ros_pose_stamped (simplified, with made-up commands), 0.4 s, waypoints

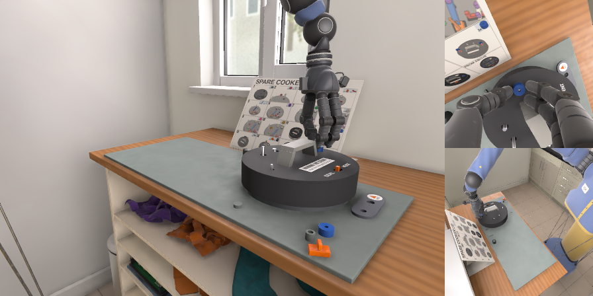R 883 -205 110, -3 -13 -99, -23 -97 13, 22, tips 0 -23 177, 15 22 178, -15 22 178. Base. Camera 362 -701 278, 43 86 -27, 89 -45 -1
pose: {position: {x: 0.8827, y: -0.2053, z: 0.1096}, orientation: {x: 0.991, y: -0.114, z: -0.007, w: 0.067}}
gripper: {position: 0.0223}
thumb: {thumb_x: 0.0000, thumb_y: -0.0231, thumb_z: 0.1768}
index: {index_x: 0.0152, index_y: 0.0219, index_z: 0.1777}
middle: {middle_x: -0.0152, middle_y: 0.0216, middle_z: 0.1782}
base: {forward: 0.0000, left: 0.0000, turn_left: 0.000}

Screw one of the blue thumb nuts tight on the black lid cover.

pose: {position: {x: 0.8804, y: -0.2062, z: 0.1017}, orientation: {x: 0.962, y: 0.273, z: 0.007, w: 0.026}}
gripper: {position: 0.0220}
thumb: {thumb_x: 0.0000, thumb_y: -0.0227, thumb_z: 0.1761}
index: {index_x: 0.0152, index_y: 0.0216, index_z: 0.1776}
middle: {middle_x: -0.0152, middle_y: 0.0211, middle_z: 0.1776}
base: {forward: 0.0001, left: 0.0001, turn_left: 0.000}
